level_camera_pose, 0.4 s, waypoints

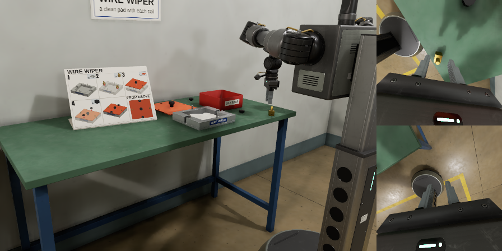R 750 343 1736, 0 100 0, 90 0 43, 30. L 464 393 1704, 0 100 0, 0 0 100, 44. Base. Camera 481, 1 31 95, 100 -2 0
R687586684500600500590500543030 L616598676500600500500500600044 B500500500

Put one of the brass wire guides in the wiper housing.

R688586684 L621606676
